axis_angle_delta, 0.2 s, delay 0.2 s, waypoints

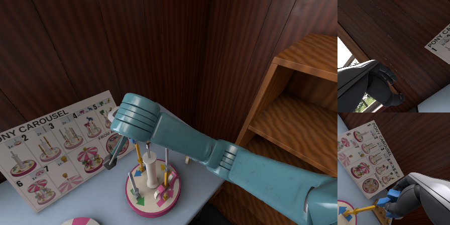R 475 -41 281, 25 -22 -94, 91 40 14, 15, tips 15 29 124, 21 59 125, 4 59 125. L 388 485 256, 57 31 -76, -67 -36 -65, 38, tips 15 -20 125, 21 -74 126, 4 -74 126. Base. Head -22 41. Camera 137 -31 638, 70 -28 -66, -37 -93 0

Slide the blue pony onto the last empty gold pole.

right position: -0.4 1.2 -3.6; rotation: 0.99 0.10 -0.10 0.4; gripper: 0.0; thumb: 0.2 1.4 -0.4; index: -0.1 -0.9 -0.3; middle: 0.1 -0.5 -0.2
left position: 0.1 0.0 0.0; rotation: -0.45 -0.71 -0.54 0.3; gripper: 3.9; thumb: 0.0 0.0 0.0; index: 0.0 0.0 0.0; middle: 0.0 0.0 0.0
base: 0.0 0.0 0.0
